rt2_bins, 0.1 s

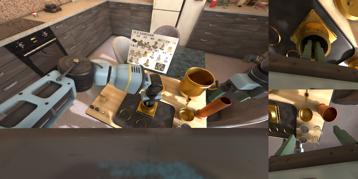R 331 -383 1054, 0 0 -100, -1 -100 0, 110. L 415 -94 842, 1 0 -100, 11 -99 0, 11. Base. Head 0 54. Camera 146 0 1376, 58 0 -81, 0 -100 0

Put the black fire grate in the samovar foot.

0 128 128 128 128 128 128 0 128 128 128 128 128 128 202 128 128 128 128 128
